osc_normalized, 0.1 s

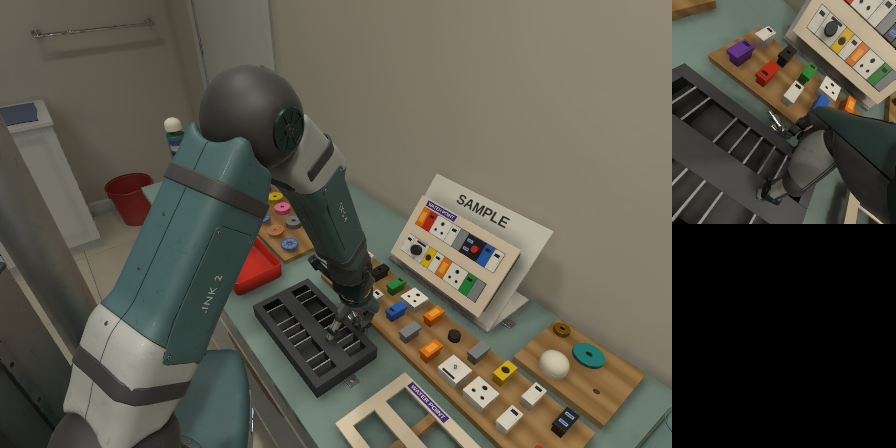R 306 370 34, -37 -12 -92, 77 52 -38, 54, tips 15 -1 124, 15 94 125, 6 44 74. Base. Camera 265 -194 718, 3 81 -58, 100 -4 -1

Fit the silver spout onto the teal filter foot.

[-0.011, 0.024, 0.000, -0.001, 0.001, 0.022, -0.14, 0.000, 0.000, 0.000, 0.000, 0.000, 0.000, 0.000, 0.000, 0.000, 0.000, 0.000, 0.000]
